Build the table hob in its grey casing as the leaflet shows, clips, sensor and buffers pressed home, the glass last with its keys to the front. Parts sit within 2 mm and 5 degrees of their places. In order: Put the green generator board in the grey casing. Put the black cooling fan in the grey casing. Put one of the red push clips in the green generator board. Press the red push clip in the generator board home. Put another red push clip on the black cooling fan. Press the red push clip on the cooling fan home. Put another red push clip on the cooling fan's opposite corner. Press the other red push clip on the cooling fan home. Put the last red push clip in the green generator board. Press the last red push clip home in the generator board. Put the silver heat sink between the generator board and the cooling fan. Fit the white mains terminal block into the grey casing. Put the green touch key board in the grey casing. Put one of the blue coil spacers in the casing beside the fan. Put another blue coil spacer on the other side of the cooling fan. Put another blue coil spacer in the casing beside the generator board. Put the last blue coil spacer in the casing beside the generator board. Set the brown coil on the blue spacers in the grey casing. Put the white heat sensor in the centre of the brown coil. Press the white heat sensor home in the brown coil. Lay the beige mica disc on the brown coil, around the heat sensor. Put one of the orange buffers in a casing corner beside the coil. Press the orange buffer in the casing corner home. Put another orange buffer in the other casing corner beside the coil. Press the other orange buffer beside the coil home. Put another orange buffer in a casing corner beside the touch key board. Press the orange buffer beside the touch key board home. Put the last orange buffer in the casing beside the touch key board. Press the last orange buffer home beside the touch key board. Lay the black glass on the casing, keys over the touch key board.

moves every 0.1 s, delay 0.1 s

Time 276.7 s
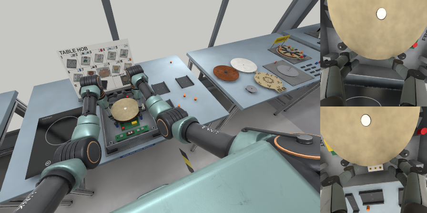C553 R469653372496600497474501597069t500457646i512544647m488542647e514598306 L428653355505600500549498413069t500543646i512456647m488458646e441598277 E478552

hold
R500500498 L501501498
R501500499 L500501498500500500500
R502500499 L499500497
R503500499 L498500497
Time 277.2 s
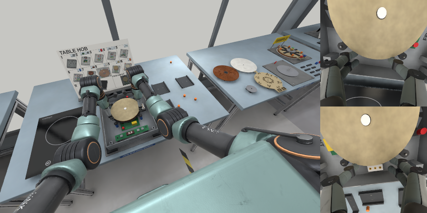C553 R469653372496600497474501596069t500457646i512544646m488542647e514599306 L428653355505600501548499413068t500543646i512457647m488458646e441598276 E478552

R504500499 L497500497
R504499500t500499500i500499500m500501500 L498498498t500501500i500499500m500499500
R503493500 L499492498i500499500
R502485499 L500485498
R501481498 L500481498
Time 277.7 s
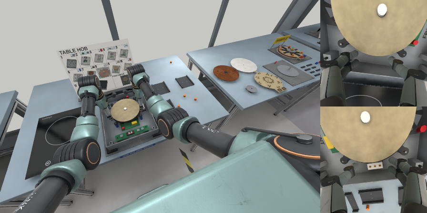C553 R471651373496600497474502596069t500456646i512542646m488542647e515599306 L426651354505600501549498413069t500543646i512457647m488457646e441598276 E478552

R501480498 L501480498
R500480499 L501480499
R500481499 L501481499
R501488499 L500488499
R501495499
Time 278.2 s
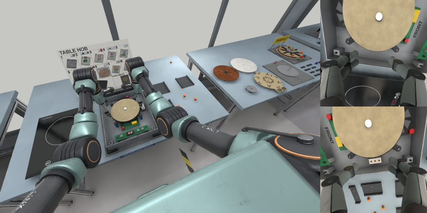C553 R471642373496600497474502596069t500456646i512542646m488542647e514597306 L427642355505600501549498413069t500543646i512457647m488457646e441597277 E478552

hold
hold
R511500501500501500500t500504500i500496500m500496500 L494495490504493497500
R524501504500503500500t500512500i500488500m500488500 L487491481508486494500
R536502506500505500500i500488500 L482488473511481493500
R542503508500505500500t500512500i500488500m500488500 L480485470512479493500
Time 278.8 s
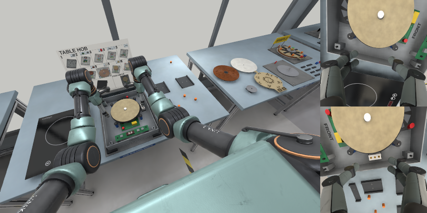C553 R478642374496600497477502597057t500462646i512536647m488536647e519601307 L423639350510599510560502420069t500543646i512457647m488457646e439607269 E478552

R548504510501506499500t500512500i500488500m500488500 L478485468514477493500
R551504511501506499500t500503500i500499500m500499500 L478485468515476493500
R553505511500506499500t500503499i500497499m500497499 L477485467516475495500
R553505511500507499500t500505500i500495500m500494500 L477484467517475497500
R552505511500507499500t500505500i500495500m500495500 L479484467517476498500
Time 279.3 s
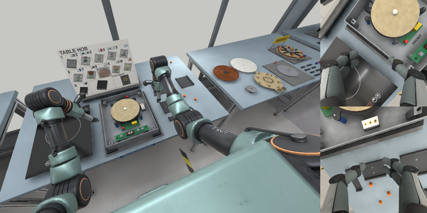C553 R504645380497600498488501599037t500473645i512527646m488527646e537608310 L410631334508590542589512456069t500543646i512457647m488457646e429623244 E478552

R552504511500506499500t500505500m500495500 L479485468517476500500
R553504511500506499500t500502500i500499500m500499500 L478485468517475502500
R552504511501507499500t500503499i500498499m500497499 L479485469516475503500
R553505512501507499500t500501500i500499500m500499500 L480485469516476504500
R553505511500507499500t500503500i500498500m500498500 L482486471515477505500
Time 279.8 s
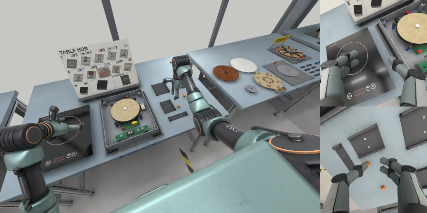C553 R532648387498600499500501600026t500479645i512522646m488521646e556608313 L398623318481573566598520506069t500543646i512457647m488457646e422628214 E478552

R552504511500506499500t500502500m500499500 L485488476512481506500
R552505512501506499500t500499500 L488490481509485505500
R546505511501506500500 L493495490505492503500
R540507508500505500500 L497498496
R527511505500503499500
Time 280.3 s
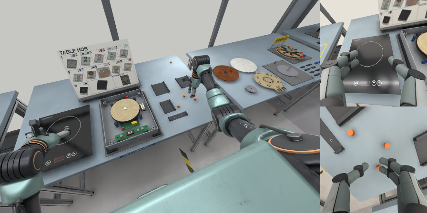C553 R559651394499600499512501599024t500479645i512520646m488520646e571603316 L391618308459559569591524534069t500543646i512457647m488457646e426629203 E478552

R514514502501502499500
R505510500 L499500499
hold
hold
hold
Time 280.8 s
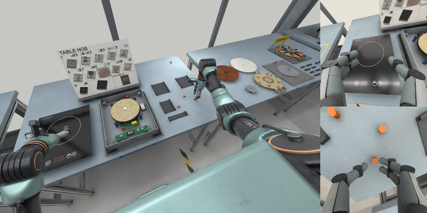C553 R565656395500600500514500599025t500478645i512520646m488520646e572603316 L391618308458559569591524534069t500543646i512457647m488457646e426629203 E478552

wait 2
L500500499
R499499499
L500500499
hold
R500498498
R500499498
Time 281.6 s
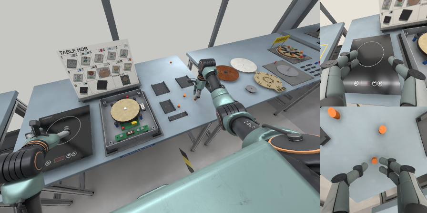C553 R565656395500600500514500599025t500478645i512520646m488520646e572603315 L391618308458559569591524534069t500543646i512457647m488457646e426629203 E478552

R501505499
R501512499
R501516499
R501515499
R501509500
